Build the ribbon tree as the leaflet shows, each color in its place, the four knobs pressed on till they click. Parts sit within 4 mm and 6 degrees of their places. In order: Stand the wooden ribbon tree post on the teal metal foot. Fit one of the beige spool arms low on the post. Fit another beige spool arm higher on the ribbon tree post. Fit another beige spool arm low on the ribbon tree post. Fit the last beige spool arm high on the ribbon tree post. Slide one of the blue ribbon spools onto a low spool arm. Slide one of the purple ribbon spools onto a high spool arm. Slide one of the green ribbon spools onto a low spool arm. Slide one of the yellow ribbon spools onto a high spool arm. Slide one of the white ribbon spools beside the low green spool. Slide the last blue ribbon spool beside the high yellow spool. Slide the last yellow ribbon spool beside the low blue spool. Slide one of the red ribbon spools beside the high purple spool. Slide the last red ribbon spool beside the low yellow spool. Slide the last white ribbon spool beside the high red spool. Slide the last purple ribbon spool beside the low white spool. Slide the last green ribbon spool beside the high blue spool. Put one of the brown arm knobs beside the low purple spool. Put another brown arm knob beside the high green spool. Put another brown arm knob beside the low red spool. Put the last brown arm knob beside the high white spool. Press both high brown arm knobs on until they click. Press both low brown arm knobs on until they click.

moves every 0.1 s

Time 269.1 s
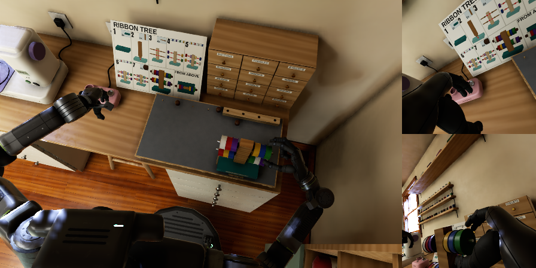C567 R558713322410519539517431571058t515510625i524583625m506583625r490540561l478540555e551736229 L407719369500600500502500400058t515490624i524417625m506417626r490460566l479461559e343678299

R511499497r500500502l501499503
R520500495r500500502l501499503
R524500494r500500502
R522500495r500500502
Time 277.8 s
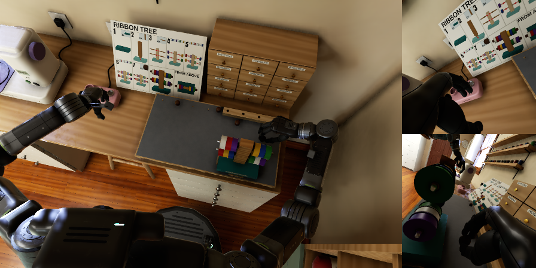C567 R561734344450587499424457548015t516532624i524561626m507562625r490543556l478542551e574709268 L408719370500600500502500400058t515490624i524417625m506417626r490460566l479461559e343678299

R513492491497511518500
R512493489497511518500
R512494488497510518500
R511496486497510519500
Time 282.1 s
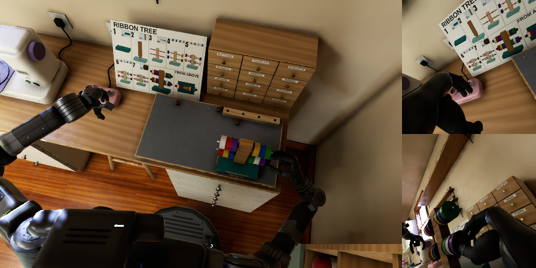C567 R563734321404500528521433572015t516531625i524561626m506561625r490543556l478542551e555734237 L408719369500600500502500400058t515490624i524417625m506417626r490460566l479461559e343678299

Rt500499500i500501500m500501500
Rt500499500i500502500m500502500
Rt500498500i500503500m500503500
Rt500498500i500503500m500503500
Rt500495500i500507500m500506500r500499504l500499503
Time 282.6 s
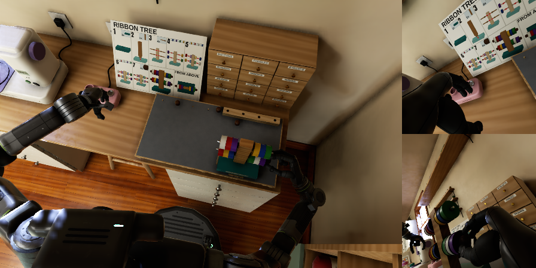C567 R563734321404500528521433572021t516528624i524564626m506564625r490543556l478542551e555734237 L407719369500600500502500400058t515490624i524417625m506417626r490460566l479461559e343678299

Rt499496500i500505500
Ri499504500r500498507l501498506
Rl500499504
R507500498r500501503l500500503
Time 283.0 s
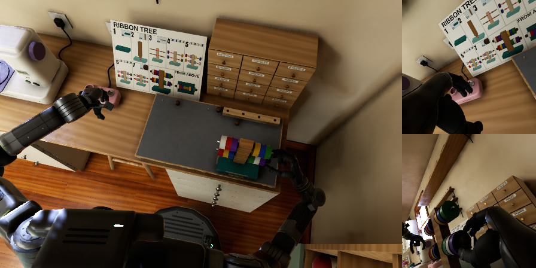C567 R563734321404500528521433572029t515525624i524569626m506569625r490541563l478540556e555734237 L407719369500600500502500400058t515490624i524417625m506417626r490460566l479461559e343678299

R519500495r500500502l500500502
R525492500r500500502
R521478513r500499502e518489512
R510465527498500498500l501500501
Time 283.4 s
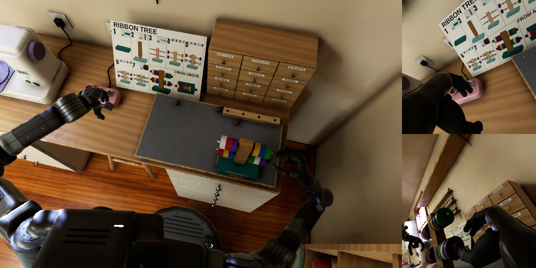C567 R570731321404500528521433571030t515524624i523570626m506569625r490541565l478540558e560731240 L408719369500600500502500400058t515490624i524417625m506417626r490460566l479461559e343678299

R498457536493500494500
R488455540488500489500r500500501
R481457541486500487500l500499501
R477459541485500485500
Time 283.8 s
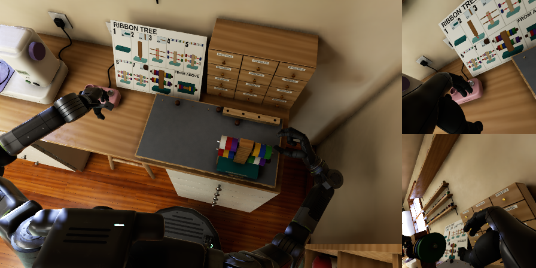C567 R568715336404514526513441580030t515524624i523570626m506569625r490541566l479539559e566726244 L407719369500600500502500400058t515490624i524417625m506417626r490460566l479461559e343678299

R474463540485500485500
R470466540486500484500
R467470540487500483500
R464474538487500483500
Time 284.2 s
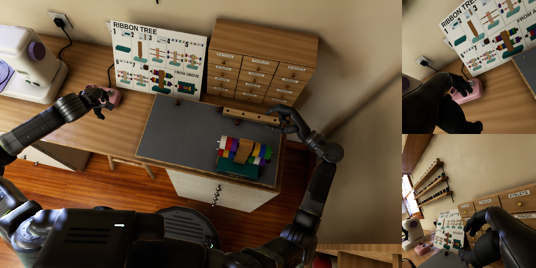C567 R557703351410538520501455589030t515524624i523570626m506569625r490540566l478539560e574718252 L408719370500600500502500400058t515490624i524417625m506417626r490460566l479461559e343678299

R462477537488500482500
R460481536489501482500
R457484535490501481500
R455489533491502481500
